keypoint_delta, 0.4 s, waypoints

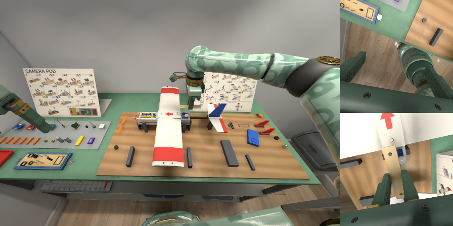R 97 364 402, 1 100 1, 0 -1 100, 21. L -379 235 165, 0 100 0, 99 0 14, 110. Base. Head -8 46. Camera 564, 0 72 69, 100 0 0

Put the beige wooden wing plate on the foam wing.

R431524480498500521499500480 L500500500
